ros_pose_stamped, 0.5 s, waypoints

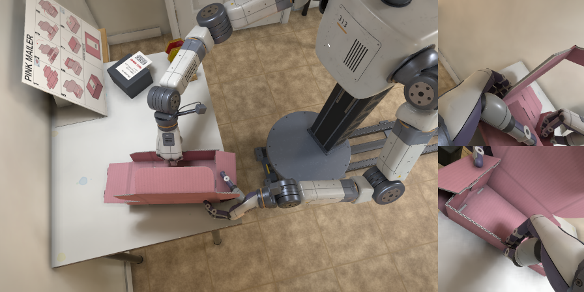R 670 -51 850, -4 -9 -99, 47 88 -10, 0, tips 16 38 124, 22 51 125, 5 51 125, -12 50 121, -28 49 109. L 640 129 878, 52 -85 -12, -83 -53 14, 83, tips 25 23 119, 21 -75 125, 3 -75 125, -13 -75 121, -28 -95 107. Camera 717 344 1761, -18 -36 -92, -87 49 -2
right_pose: {position: {x: 0.6705, y: -0.0510, z: 0.8503}, orientation: {x: -0.241, y: -0.969, z: 0.050, w: 0.009}}
right_gripper: {position: 0.0000}
right_thumb: {thumb_x: 0.0156, thumb_y: 0.0384, thumb_z: 0.1242}
right_index: {index_x: 0.0219, index_y: 0.0505, index_z: 0.1254}
right_middle: {middle_x: 0.0052, middle_y: 0.0509, middle_z: 0.1250}
right_ring: {ring_x: -0.0119, ring_y: 0.0504, ring_z: 0.1214}
right_little: {little_x: -0.0275, little_y: 0.0487, little_z: 0.1095}
left_pose: {position: {x: 0.6404, y: 0.1286, z: 0.8776}, orientation: {x: 0.677, y: -0.319, z: 0.555, w: 0.363}}
left_gripper: {position: 0.0830}
left_thumb: {thumb_x: 0.0252, thumb_y: 0.0231, thumb_z: 0.1189}
left_index: {index_x: 0.0210, index_y: -0.0752, index_z: 0.1252}
left_middle: {middle_x: 0.0031, middle_y: -0.0746, middle_z: 0.1253}
left_ring: {ring_x: -0.0126, ring_y: -0.0747, ring_z: 0.1214}
left_little: {little_x: -0.0279, little_y: -0.0952, little_z: 0.1069}

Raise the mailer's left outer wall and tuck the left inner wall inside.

right_pose: {position: {x: 0.6725, y: -0.0472, z: 0.8463}, orientation: {x: -0.240, y: -0.967, z: 0.080, w: 0.019}}
right_thumb: {thumb_x: 0.0193, thumb_y: 0.0716, thumb_z: 0.1069}
right_index: {index_x: 0.0191, index_y: 0.0332, index_z: 0.1172}
right_middle: {middle_x: 0.0051, middle_y: 0.0436, middle_z: 0.1217}
right_ring: {ring_x: -0.0112, ring_y: 0.0453, ring_z: 0.1188}
right_little: {little_x: -0.0275, little_y: 0.0485, little_z: 0.1094}
left_pose: {position: {x: 0.6282, y: 0.1357, z: 0.8756}, orientation: {x: 0.690, y: -0.356, z: 0.523, w: 0.351}}
left_gripper: {position: 0.0851}
left_thumb: {thumb_x: 0.0113, thumb_y: 0.0259, thumb_z: 0.1151}
left_index: {index_x: 0.0211, index_y: -0.0740, index_z: 0.1244}
left_middle: {middle_x: 0.0053, middle_y: -0.0727, middle_z: 0.1245}
left_ring: {ring_x: -0.0127, ring_y: -0.0746, ring_z: 0.1214}
left_little: {little_x: -0.0277, little_y: -0.0953, little_z: 0.1074}
